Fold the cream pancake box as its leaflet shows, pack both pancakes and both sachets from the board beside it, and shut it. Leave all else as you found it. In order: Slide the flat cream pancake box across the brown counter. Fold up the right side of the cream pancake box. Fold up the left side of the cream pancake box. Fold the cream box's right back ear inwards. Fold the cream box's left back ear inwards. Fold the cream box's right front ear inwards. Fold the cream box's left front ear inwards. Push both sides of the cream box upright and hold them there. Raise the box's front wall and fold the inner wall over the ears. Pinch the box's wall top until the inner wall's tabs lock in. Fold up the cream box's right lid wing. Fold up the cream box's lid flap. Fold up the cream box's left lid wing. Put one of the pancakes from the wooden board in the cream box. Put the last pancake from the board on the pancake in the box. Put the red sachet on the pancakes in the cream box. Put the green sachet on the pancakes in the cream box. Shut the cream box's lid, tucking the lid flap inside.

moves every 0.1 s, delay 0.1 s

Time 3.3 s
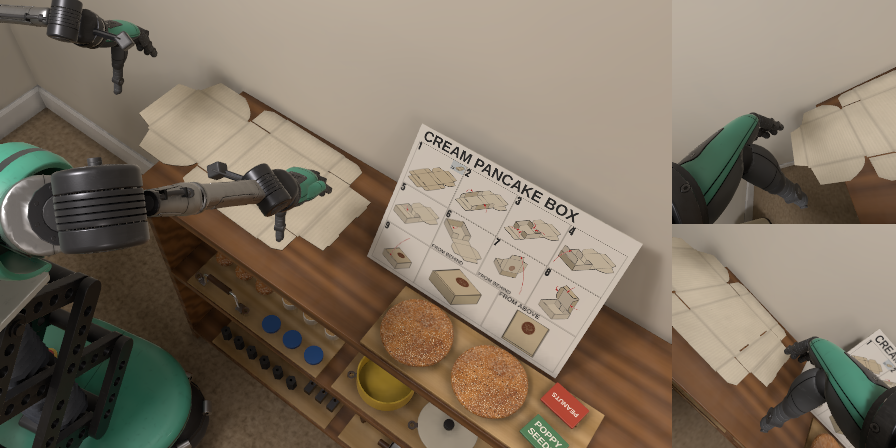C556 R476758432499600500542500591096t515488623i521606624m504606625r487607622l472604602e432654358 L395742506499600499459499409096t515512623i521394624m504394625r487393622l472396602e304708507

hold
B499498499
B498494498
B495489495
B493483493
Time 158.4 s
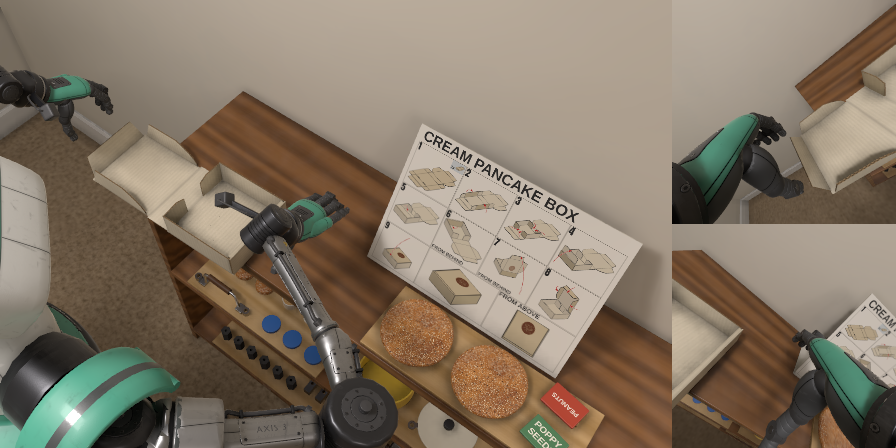C556 R484768420500600505560496580096t515464606i521630607m504630608r487631604l469625583e503720317 L371763491505600505436507423074t515498625i521409625m504409625r487408622l472406608e301749413

R537504477499519500500e502496482
R537505476499519500500e502496482
R536505477499518500500
R536504477498518501500
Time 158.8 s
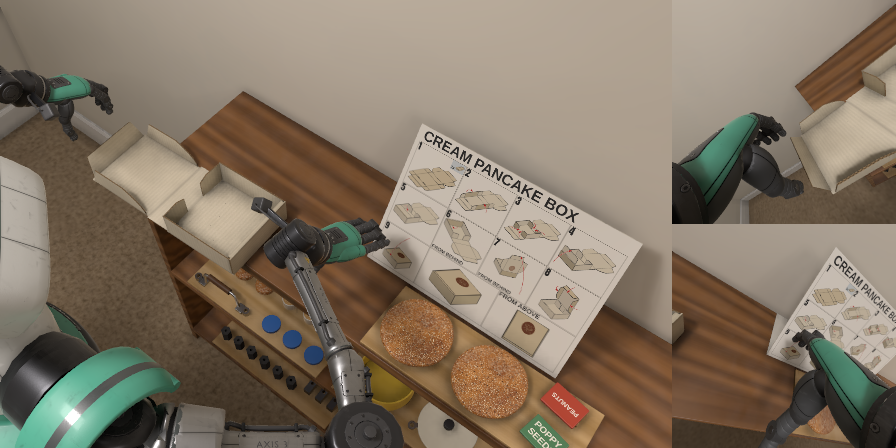C556 R499770409501600504580497560096t515464606i521630607m504630608r487631604l469625583e503718309 L371763491505600505436507423074t515498625i521409625m504409625r487408622l472406608e301749413

R537504477498519501500
R537504477499519500500
R536505477499518500500
R536504477499518500500
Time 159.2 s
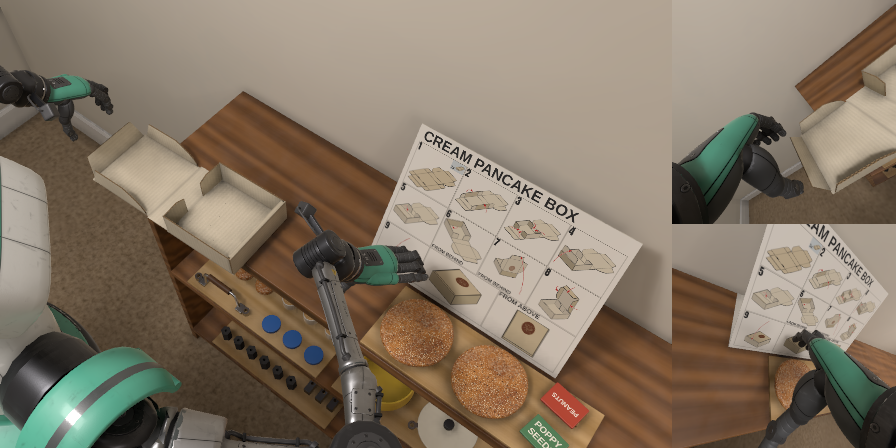C556 R515772399500600502593499536096t515464606i521630607m504630608r487631604l469625583e503718303 L371763491505600505436507423074t515498625i521409625m504409625r487408622l472406608e301749413

R536504477499518500500
R534504478499517500500e500496494
R530503481499515500500
R518501489499509500500
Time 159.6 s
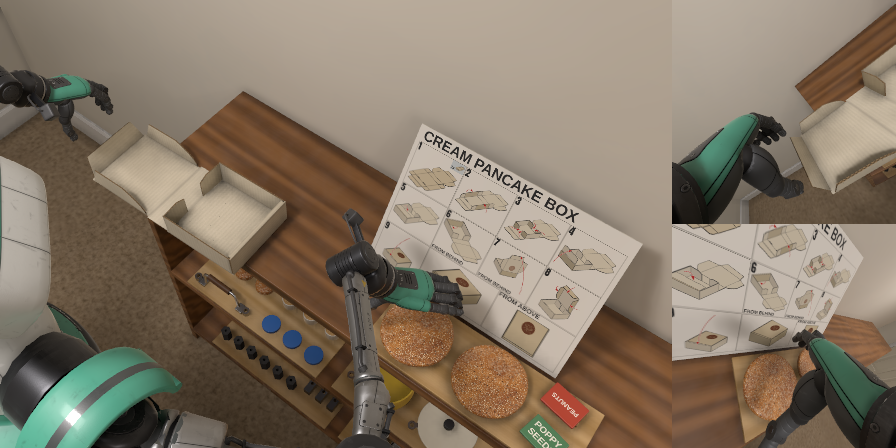C556 R530774390500600501599500510096t515464606i521630607m504630608r487631604l469625583e503717301 L371763491505600505436507423074t515498625i521409625m504409625r487408622l472406608e301749413

R506501496
R501500500500501500500
hold
R499500500
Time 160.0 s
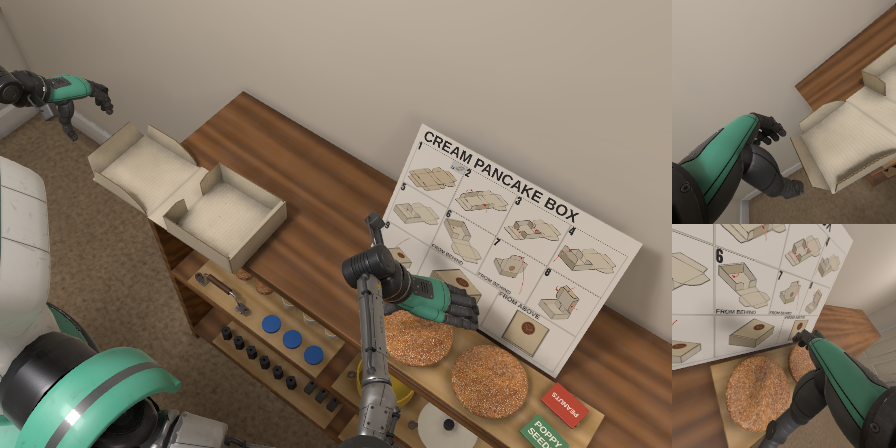C556 R533774388499600500600501504096t515464606i521630607m504630608r487631604l469625583e503717301 L371763491505600505436507423074t515498625i521409625m504409625r487408622l472406608e301749413

R499503500
R499520500
R498538501
R498541502
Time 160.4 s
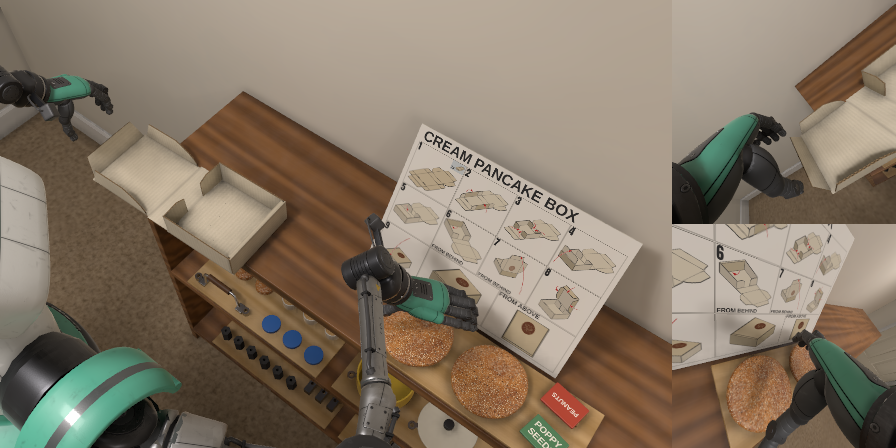C556 R533780388499600500600501504096t515464606i521630607m504630608r487631604l469625583e503720302 L371763491505600505436507423074t515498625i521409625m504409625r487408622l472406608e301749413

R499533502
R499525501
R498518500
R499509500e500500502
